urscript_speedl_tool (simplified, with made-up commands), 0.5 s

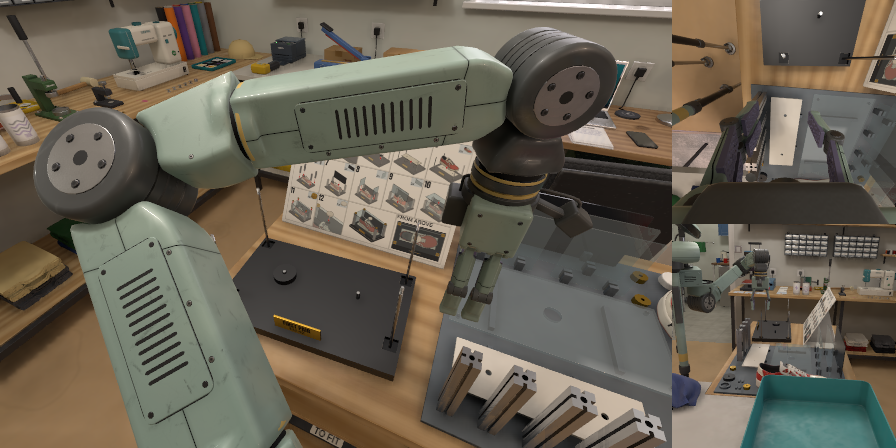R 163 321 263, 0 100 0, 34 0 94, 62. Base. Head -4 40. Camera 539, 0 64 77, 100 0 0

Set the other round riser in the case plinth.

speedl(in_tool([-0.231, -0.057, 0.001, -0.01, 0.01, -0.03]), a=5)
rq_move(123)
set_base([0.000, 0.000, 0.000])
set_head([0.00, 0.00])
